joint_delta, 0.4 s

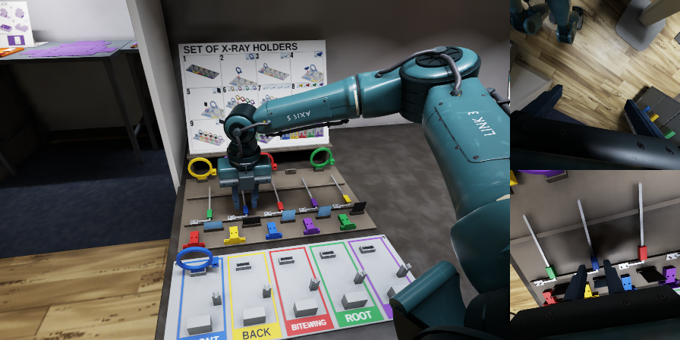R joints 105 43 -119 96 -80 71 69, 487 -227 46, 0 0 -100, -35 -94 0, 30. L joints 25 113 -4 125 120 -95 31, 285 379 242, 0 0 -100, 0 100 0, 110. Torso joints 277. Base. Head -29 37. Camera 105 -42 464, 70 -39 -60, -48 -87 0

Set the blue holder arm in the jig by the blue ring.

R484496496496489485501500 E501500
